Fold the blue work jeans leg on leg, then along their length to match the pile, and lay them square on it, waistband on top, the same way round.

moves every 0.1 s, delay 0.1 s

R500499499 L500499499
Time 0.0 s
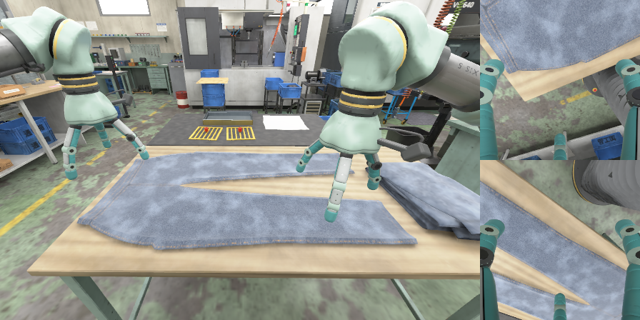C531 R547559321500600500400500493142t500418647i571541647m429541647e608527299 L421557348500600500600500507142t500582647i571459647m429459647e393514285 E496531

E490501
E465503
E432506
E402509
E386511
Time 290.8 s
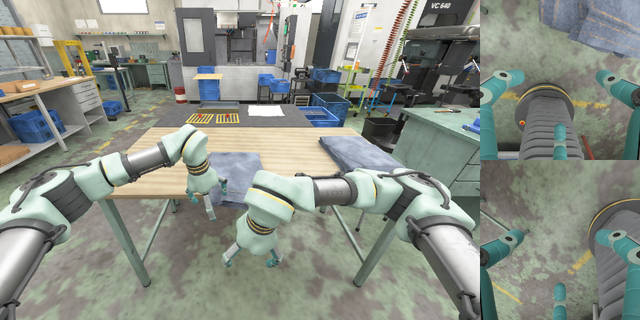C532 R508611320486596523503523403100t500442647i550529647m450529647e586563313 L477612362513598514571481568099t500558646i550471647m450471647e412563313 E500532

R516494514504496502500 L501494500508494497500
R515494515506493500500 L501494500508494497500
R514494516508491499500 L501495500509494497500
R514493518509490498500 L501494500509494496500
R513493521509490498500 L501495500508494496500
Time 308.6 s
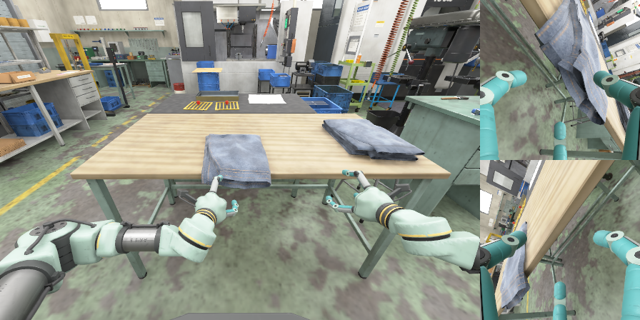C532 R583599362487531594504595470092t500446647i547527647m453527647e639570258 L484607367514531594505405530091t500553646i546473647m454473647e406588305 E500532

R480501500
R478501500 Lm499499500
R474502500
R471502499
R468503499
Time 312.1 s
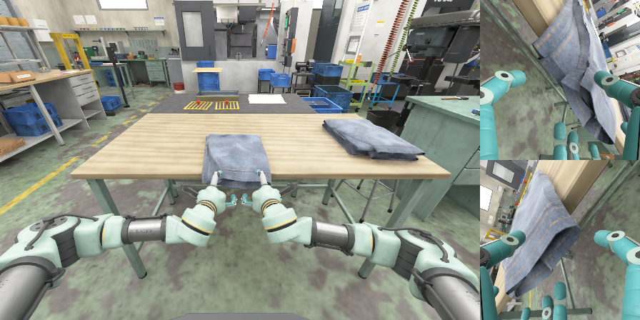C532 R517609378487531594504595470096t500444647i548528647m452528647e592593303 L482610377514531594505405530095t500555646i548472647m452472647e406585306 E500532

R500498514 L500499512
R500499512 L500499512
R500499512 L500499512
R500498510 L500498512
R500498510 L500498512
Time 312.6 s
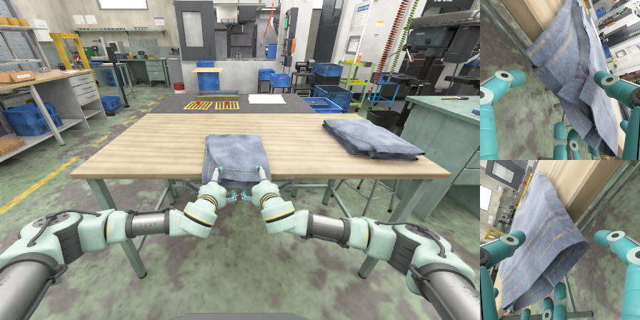C532 R517610385487531594505595469096t500444647i548528647m452528647e591591305 L483610383514531594505405530095t500555646i548472647m452472647e408584307 E500532

R500498508 L500498511
R500498507 L500499510
R500498505 L500499508
R500499504 L500499506
R500499502 L500498504
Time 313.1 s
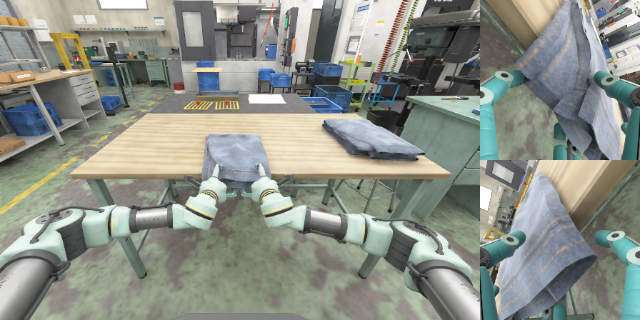C532 R517609388487531594504595470096t500444647i548528647m452528647e590590305 L483610388514531594505405530095t500555646i548472647m452472647e409583308 E500532

R500499501
hold
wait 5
R501498499
hold
hold
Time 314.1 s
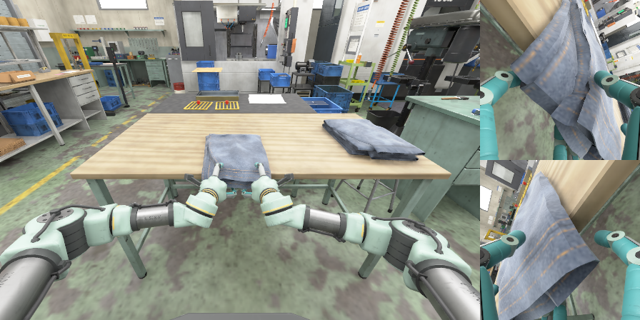C532 R518609389487531594504595470096t500444647i548528647m452528647e590590305 L483610389514531594505405530095t500555646i548472647m452472647e409582309 E500532

hold
Rt500502500i498499500m502499500 L500498499t500499500
R499497499t500506500i493496500m506496500 L501497500t500494500i493504500m507504500
Rt500503500i498498500m502498500 Lt500497500i497502500m503501500
R498496499t500504500i495497500m505497500 L502496499t500496500i496502500m504502500
R498496499t500513499i484491498m516491498 L503496499t500497500i496502500m504502500
R497496499t500504500i496498500m504498500 L503496499t500489499i487508498m513508498
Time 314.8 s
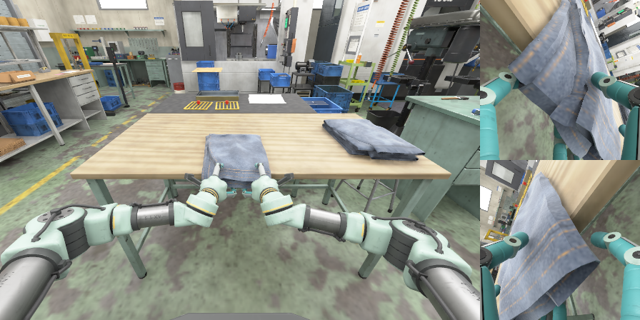C532 R517609389487531594504595470087t500448647i544525647m456526647e590589306 L483609389514531594505405530087t500552646i544474647m456474647e410582309 E500532

R497496499t500503500i496498500m504498500 L503496499t500499500i499501500m501501500
Rt500501500i502501500m498501500 L503497499t500488499i486508498m514508498
R498496499 L504496499t500478495i476514492m524514492
R498496499t500504500i494496499m506496499 L504496499t500473493i469518488m531518488
R497496499t500513498i482490496m518490496 L503496499t500479494i477513491m523513491
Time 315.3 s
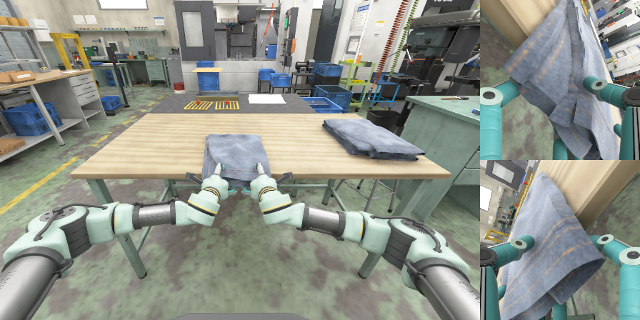C532 R516608389487531594504595470070t500457646i537521646m463522646e589589306 L484608389514531594505405530040t500532644i523487642m477487643e411582309 E500532

R498496499t500522494i471484490m529483490 L503497498499500500500t500488498i491505498m509506498
R498496499t500526492i469482486m531482486 L502498498t500496500i503499503m497499503
R499496499t500517495i483490493m518489493 L502498498t500503502i513493507m487494507
R499497499t500507500i498498502m503498501 L502498498t500510502i520490507m481490507
R499497498499500500500i505502506m496501505 L503497499t500507503i516492506m484492506
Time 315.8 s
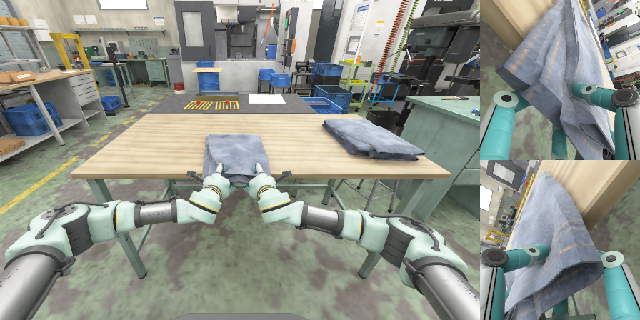C532 R516607389487530594504595470010t500477642i506504636m493505637e588589307 L485607389514531594504405531029t500527645i517489642m483489643e412581310 E500532

Rt500501501i508504506m492503505 L502496499t500505502i511495503m489494503
R499496499t500497501i513507505m488505505 L502495499t500498501i501500501m499500501
R499496499t500494502i515508505m485507505 L500495499t500492498i490506497m511507497
R499495499t500465503i496497500m503496500 L500495499t500483494i478513491m523513491
R500495499t500494499i468481488m532480488 L500495499t500475489i469518483m531518482
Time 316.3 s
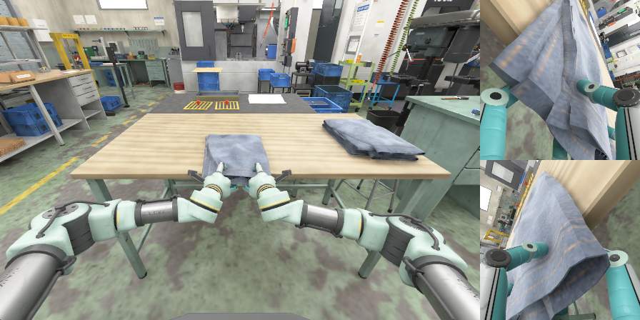C532 R515606389487531594504595469036t500471646i521512645m479513645e588588307 L486606389514531594505405531039t500529646i524486645m477486646e412580310 E500532

R500494499t500509495i458476482m541475482 L500495499t500477490i474515485m526515484
R500494499t500526491i463479478m537478478 L500495498i483510491m516511490
R500494499t500500501i506508505m495508504 L500496498t500482492m513509493
R500495499t500499502i503510501m499509500 L500496498t500481491i485509491m515509491
R500495499t500504501i493502497m509501496 L500496498t500480491i485510490m516510490
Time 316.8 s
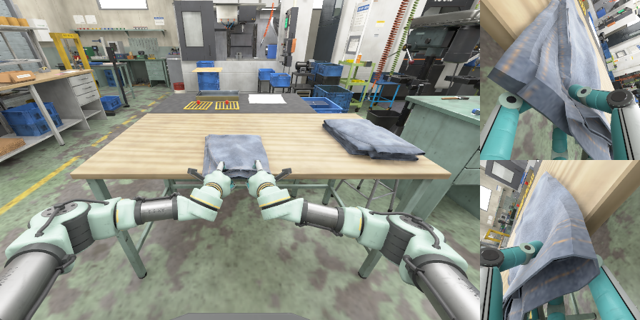C532 R515604389487531594504595469015t500467645i506498646m493499646e588587307 L486604389514531594505405531010t500520644i507494640m493495640e412580310 E500532

Rt500507500i495500498m506499497 L500496498t500479490i484511489m517511489
R500496499t500504501i509507501m491506501 L500496498t500479489i483511488m517511488
R500496499t500510501 L500496498t500478489i482512488m518511487
R500496499t500507500i503503500m498502500 L500496499i482512487
Rt500504498i488493496m511493496
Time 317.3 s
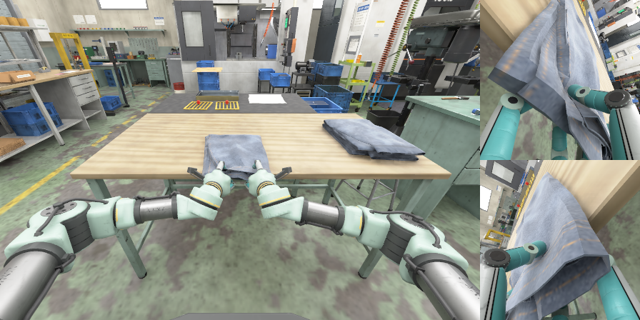C532 R515603389487531594504595469019t500476647i512507646m488508646e588587307 L486604389514531594505405531008t500519645i507494641m493495641e412579310 E500532

Rt500507495i479488490m520487490 Lt500477488m519512486
Rt500509495i480488490m519488490
Rt500515493i479488485m522487485 L500498498i481513486
R501497498t500517492i476489483m524487482 L500497498
Rt500521489i472487477m528486477
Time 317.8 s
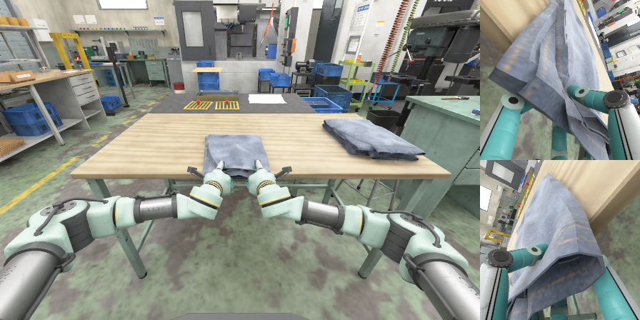C532 R515603389487531594505595469007t500476646i505499645m495501645e588586307 L486603389514531594505405531008t500519645i507494641m493495641e412579310 E500532

Rt500522489i471487476m529486476
Lt500477487
Rt500522489
hold
hold
R500498498
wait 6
R500497499 L500497499
R500496499 L500496499
R500494499499500501500 L500494499499500500500
R500492499498500501500 L500492499498500500500
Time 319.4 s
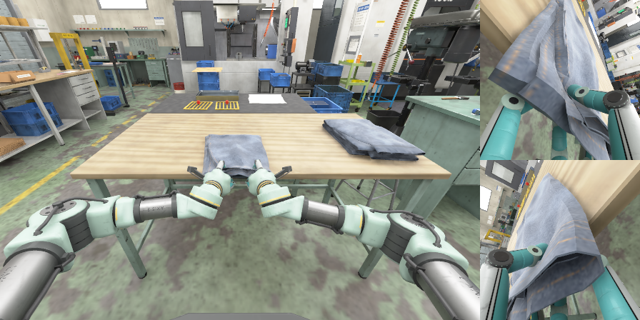C532 R515603389487531594504595469006t500477645i505499645m495500645e588586307 L486603389514532594505405531008t500519645i507494641m493495641e412578310 E500532

R500489499497500500500 L500490500497500500500
R501487500497500500500 L500488500497500500500
R500484501496500500500 L500485501496500500500
R501482502495500500500 L500482502495500500500
R500479503494500500500 L500479503494500500500
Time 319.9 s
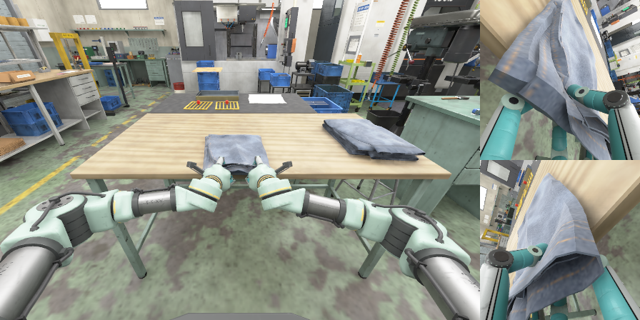C532 R515599390487536592504593464006t500477645i505499645m495501645e588581309 L486599390514536592505407535008t500519645i507494641m493495641e412574311 E500532

R500478503493500500500 L500477503493500500500
R500476504493500500500 L500476504493500500500m520513485
R500475504493500500500 L500475505493500500500
R500476505493500500500 L500476506493500500500
R500476506493500500500m529485475 L500476506493500500500
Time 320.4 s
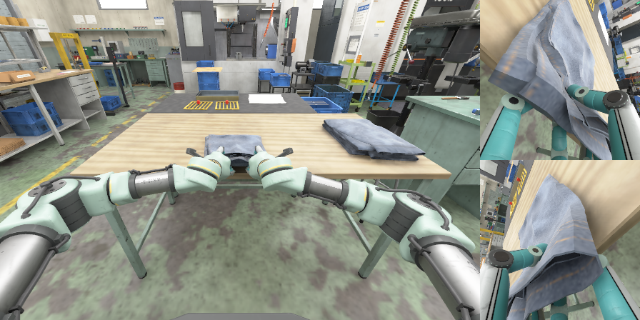C532 R515590392487545589504589456006t500478645i505499645m495501645e586572312 L486591392514545588505411545008t500519645i507494641m493495642e413564313 E500532

R500476507493500500500 L500476507493500500500
R500476507493500500500 L500476507493500500500
R501476508493500500500 L500476507493500500500
R501476508493500500500 L500476508493500500500
R500476508493500501500 L500476509493499500500
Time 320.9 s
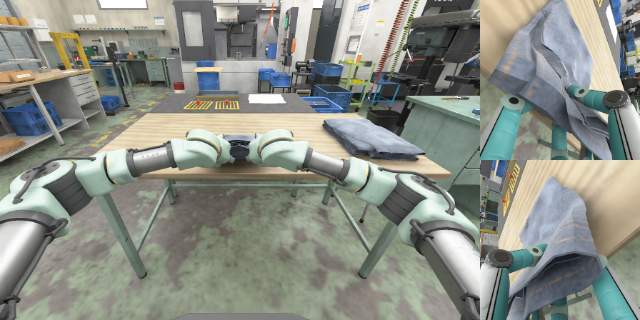C532 R515582396487554583504584446006t500478645i505499645m495501645e583563314 L486582395514554583505416554008t500519645i507494641m493495642e416555314 E500532

R500477508493500501500 L500477509493500500500
R500477509494500500500 L500477508494500500500
R500477509494500500500 L499477509494500500500
R500477509494500500500 L499478509494500500500
R501477509494500500500i470487475 L500478509494500500500
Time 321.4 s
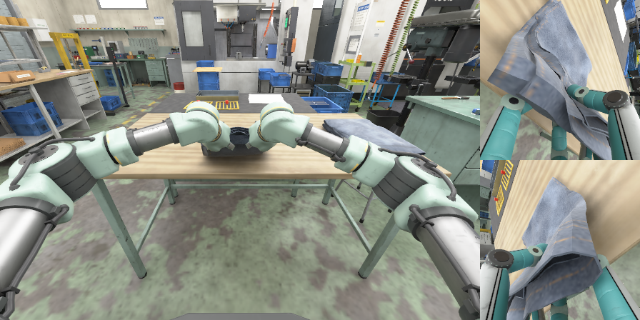C532 R515573400487561578504579439006t500478645i505499645m495501645e578554315 L486573400513562578505421562008t500519645i507494642m493494642e421547315 E500532

R500478509494500500500 L500478509494500500500
R501478510494500500500 L500478510494500500500
R500478510494500500500 L500478510495500500500i481514485
R500478510495500500500 L500478511495500500500
R500480510495500500500 L500480510495500500500
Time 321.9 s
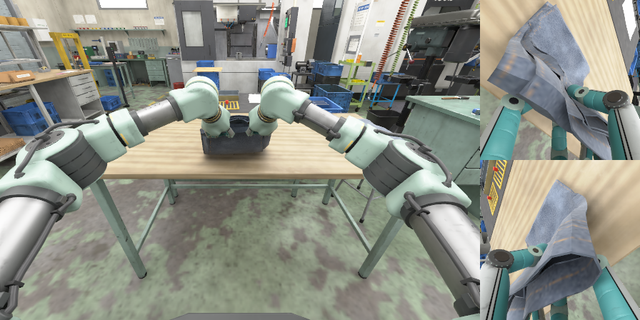C532 R515565405487568572504573431005t500478645i505499645m495501645e571546316 L486566404513568572505427568008t500519645i507493642m493494642e428541316 E500532

R501481509496500500500 L500482509495500500500
R501484508496500500500 L499484508496500500500
R500486506497500501500 L500486506497500500500
R500488504497500501500 L500488504498499500500m520513484
R500490503 L500490503498499500500t500477487
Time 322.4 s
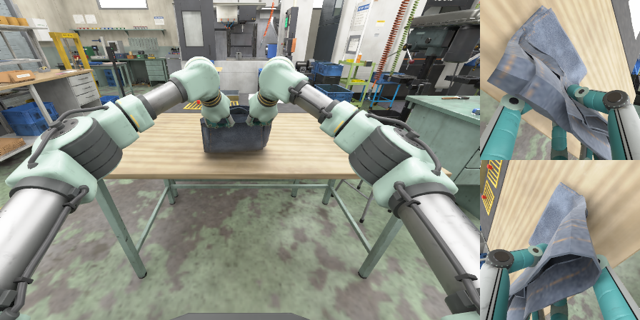C532 R515560408487573568504568427005t500478645i505499645m495501645e564542317 L486560408514573567505432573008t500519645i507493642m493494642e435537316 E500532

R500492501499500500500 L500492501
R500494500 L500494500
hold
hold
hold
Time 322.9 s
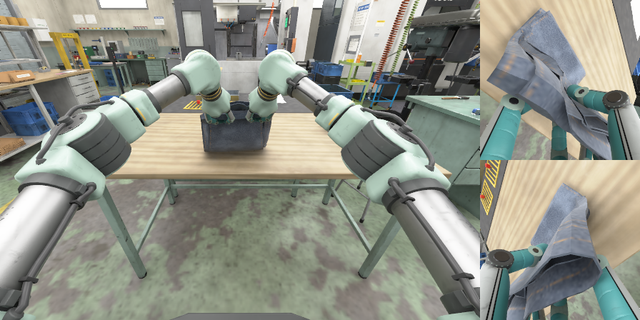C532 R515558410487574566504567426005t500478645i505499645m495501645e560539316 L486558410513574566504433574008t500519645i507493642m493494642e439536316 E500532

hold
hold
hold
R501497496
hold
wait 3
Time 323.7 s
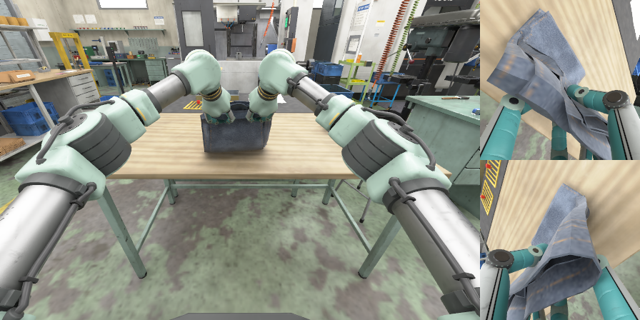C532 R515557410487574566504567426005t500478645i505499645m495501645e561539316 L486558410513574566504433574008t500519645i507493642m493494642e439536316 E500532

L499498498
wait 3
L500497497
R501495497e496495500 L500494497e505496500
R501490497e496490500 L500489497e505491500
R501482497e496484500 L500483498e506485500
R500476497e494480500 L500476497e506481501
R500471497e493477500 L499471497e507477501
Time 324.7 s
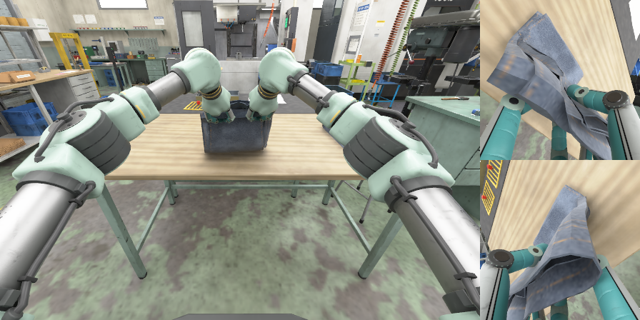C532 R515556410487574566504567426005t500478645i505499645m495501645e561538316 L486557410513574566504433574008t500519645i507493642m493494642e439534316 E500532

R500472497e493477501 L499471497e507477501
R500473497e494477501 L499473498e507478501
R501476497e495479501 L500476498e506479501
R501477497e495479501 L500477498e505480501
R501477497e495480501 L500477497e505481501
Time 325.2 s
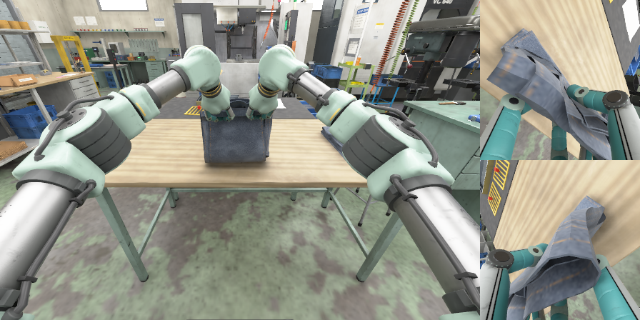C532 R515555410487574566504567426005t500478645i505499645m495501645e560537316 L486556410513574566504433574008t500519645i507493642m493494642e439533316 E500532

R500477497e495481501 L500477497e505482501
R500476497e495480501 L499476497e505481501
R500477497e495480501 L499478497e505481502
R500477497e495479501 L499477497e505481501
R501477497e495480501 L500477497e505481501
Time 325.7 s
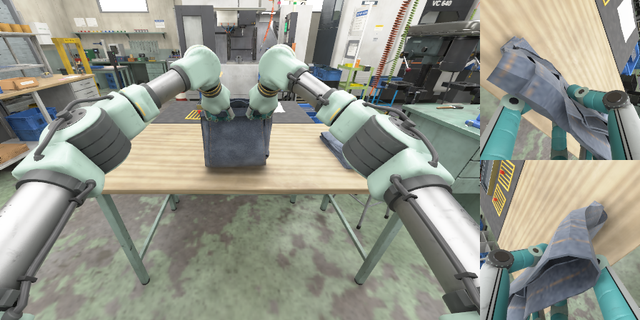C532 R515555410487574566504567426005t500478645i505499645m495501645e560537316 L486556410513574566504433574008t500519645i507493642m493494642e439534316 E500532

R501477497e495480501 L500477497e505481502
R501476497e495480501 L500476497e505479502
R501476497e495478501 L500475497e505479502
R500475497e495477501 L500474497e506478501
R500476497e495478501 L500475497e506479501
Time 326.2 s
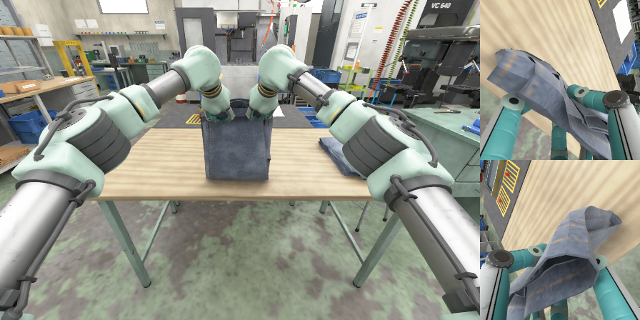C532 R515555410487574566504567426005t500478645i505499645m495501645e560537316 L486556410513574566504433574008t500519645i507493642m493494642e439534315 E500532

R500475497e495479501 L500476497e506480501
R501475497e495479501 L500476497e506480501
R501475497e494479501 L500475497e506480501
R500477497e495480501 L499477497e505481501
R500476497e494479501 L499476497e506480501
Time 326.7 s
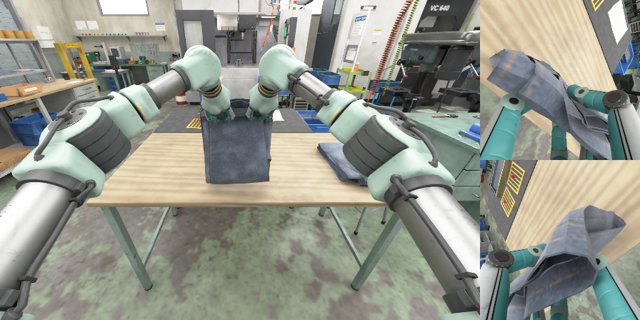C532 R515555410487574566504567426005t500478645i505499645m495501645e560537316 L486556410513574566504433574008t500518645i507493642m493494642e439534315 E500532

R500478497500500500500e495480501 L499478497e505481501
R500476497e495479501 L500476497e506480501
R501473496e495477501 L500473497e506478501
R501472496e495476501 L500472497e506477501
R501472496e495476501 L500472496e506476501
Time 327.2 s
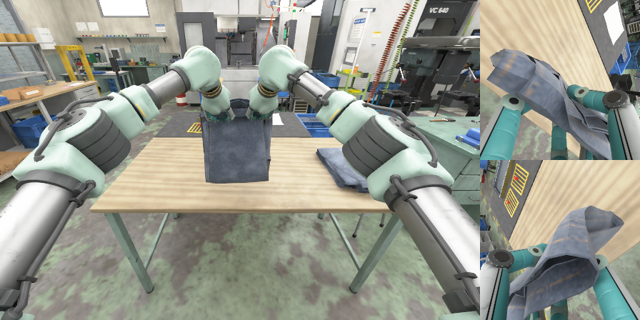C532 R515555409487574566504567426005t500478645i505499645m495501645e560538316 L486556410513574566504433574008t500518645i507493642m493494642e439535315 E500532

R500475497e496478501 L500475496e505478501
R500480497e498480502 L499479497e503480502
R500486497 L499486497e503487503
hold
hold
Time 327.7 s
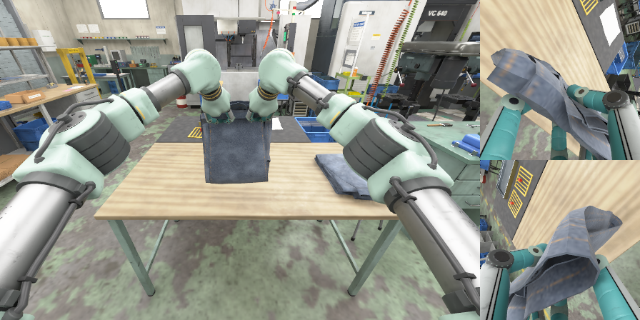C532 R515558409487574566504567426005t500478645i505499645m495501645e561539316 L486558410513574566504433574008t500518645i507493642m493494642e438535316 E500531

hold
hold
hold
hold
hold
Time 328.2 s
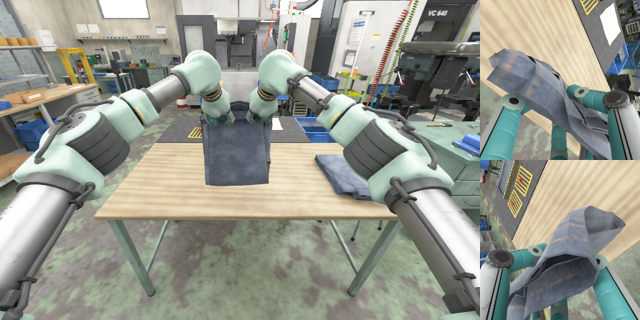C532 R515558409487574566504567426005t500478645i505499645m495501645e561539316 L486558410513574566504433574008t500518645i507493642m493494642e438535316 E500532

hold
hold
hold
L500497497
hold
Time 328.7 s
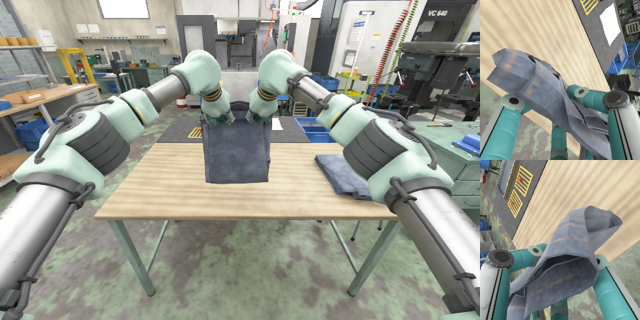C532 R515558409487574566504567426005t500478645i505499645m495501645e561539316 L486558410513574566504433574008t500518645i507493642m493494642e438535316 E500532

hold
hold
hold
hold
hold
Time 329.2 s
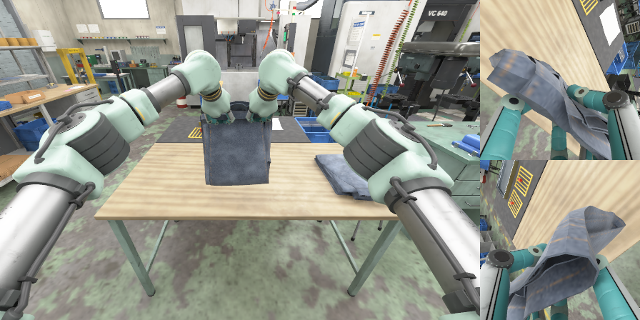C532 R515558409487574566504567426005t500478645i505499645m495501645e561539316 L486558410513574566504433574008t500518645i507493642m493494642e438535316 E500532

hold
hold
B501498500
B504493500
B508487500
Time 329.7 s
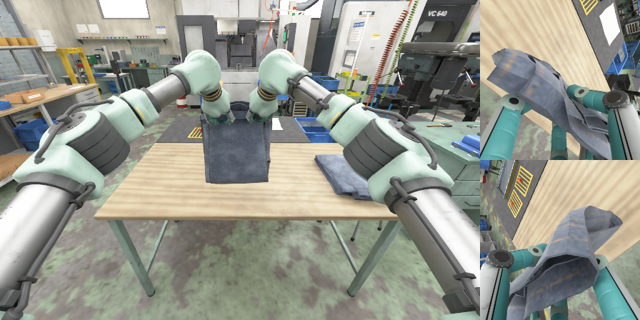C532 R515557409487574566504567426005t500478645i505499645m495501645e562539316 L486558410513574566504433574008t500518645i507493642m493494642e439535316 E500532

B511482500
B514477500
B518472500
B521467500
B523462501
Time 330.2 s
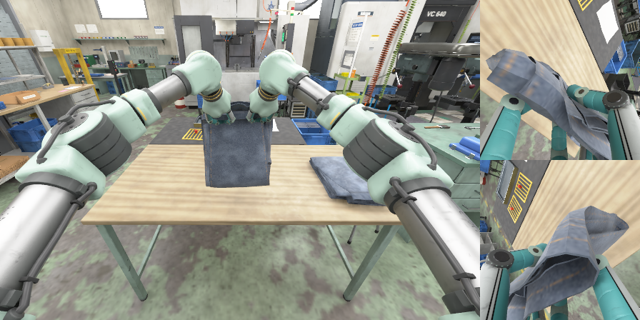C532 R516558410487574566504567426005t500478645i505499645m495501645e562539316 L486558410513574566504433574008t500518645i507493642m493494642e439535316 E500532

B526458501
B528454500
B530451500
B533447500
B535444500
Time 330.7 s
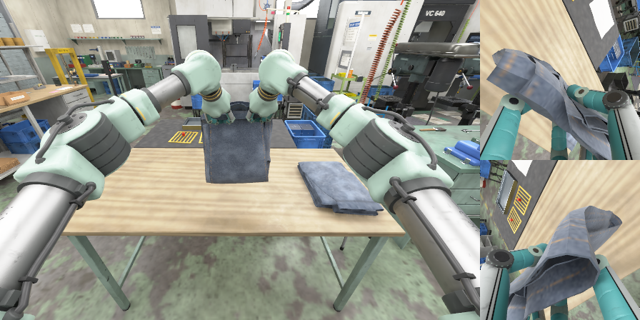C532 R515558410487574566504567426005t500478645i505499645m495501645e559539314 L486558410513574566504433574008t500518645i507493642m493494642e436535314 E500532

B536442501
B537441501
B538439500
B538437500
B539437501
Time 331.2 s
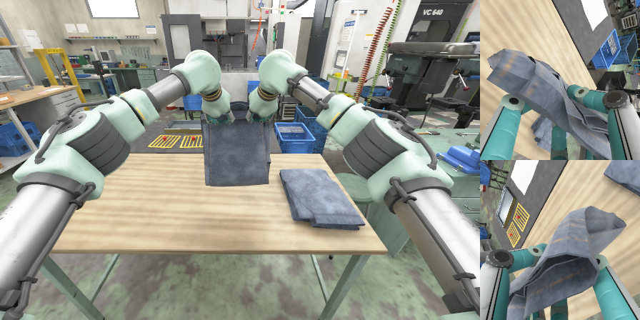C532 R515558409487574566504567426005t500478645i505499645m495501645e561539316 L486558410513574566504433574008t500518645i507493642m493494642e439535316 E500532

B539437501
Li481514485 B539437500
B538437500
B538439500
Lt500477488 B536441500
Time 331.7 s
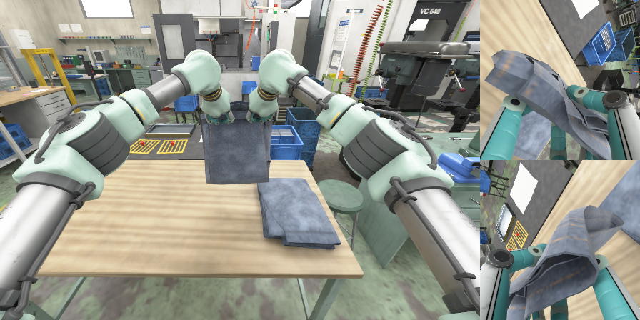C532 R515558409487574566504567426005t500478645i505499645m496501645e558539314 L486558410513574566504433574006t500518645i504493641m495494641e435535313 E500532

B535444500
B533446501
Lt500477487i483515485m519515484 B532449501
Li482515485 B529453501
B527457500
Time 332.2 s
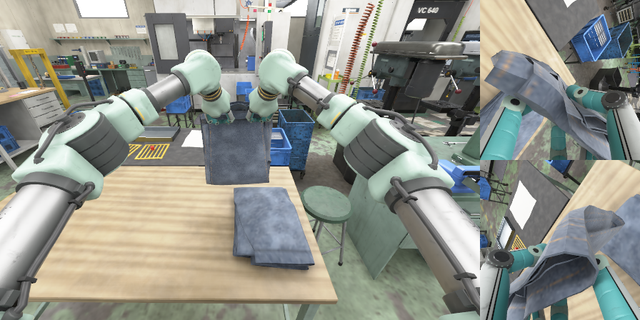C532 R515558409487574566504567426005t500478645i505499645m496501645e561539315 L486558409513574566504433574007t500518645i505493641m495493642e437535315 E500532

B524460500
B522465500
B519470500
B516475500
B512480500
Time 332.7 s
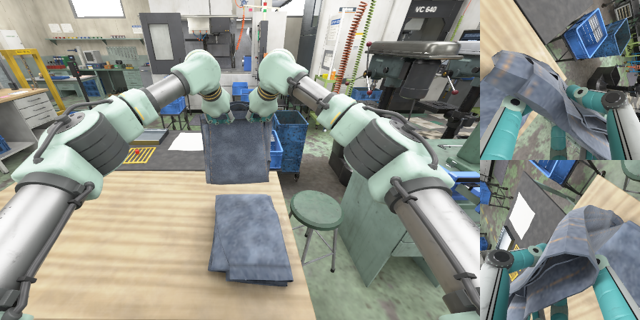C532 R515558409487574566504567426005t500478645i505499645m496501645e560539315 L486558409513574566504433574007t500518645i505493641m495493642e437535315 E500532

B509485500
B506490500
hold
hold
hold
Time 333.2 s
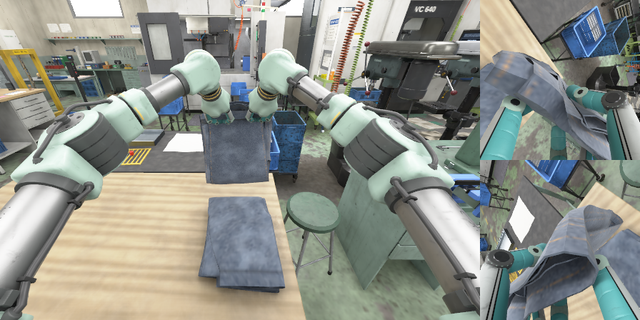C532 R515558409487574566504567426005t500478645i505499645m496501645e560539315 L486558409513574566504433574007t500518645i505493641m495493642e437535315 E500532

hold
hold
hold
hold
hold
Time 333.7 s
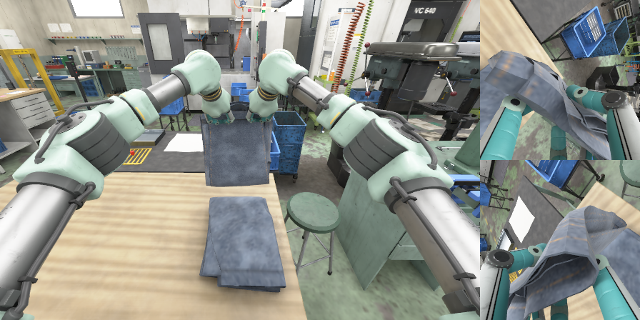C532 R515558409487574566504567426005t500478645i505499645m496501645e561539316 L486558410513574566504433574007t500518645i505493641m495493642e438535316 E500532

hold
hold
hold
hold
hold
